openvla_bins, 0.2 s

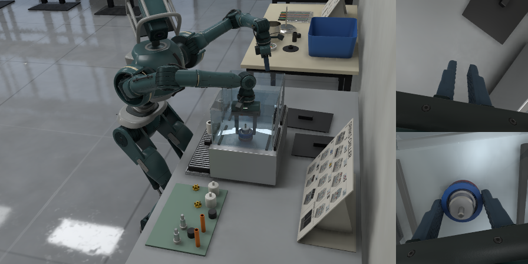R 191 -4 1742, 3 92 39, -98 -4 17, 57. L 335 -314 2106, 20 84 51, -3 52 -85, 18. Base. Camera 1158, -7 -83 -55

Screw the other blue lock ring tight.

128 128 128 132 195 173 123 128 128 128 128 128 128 41 128 128 128
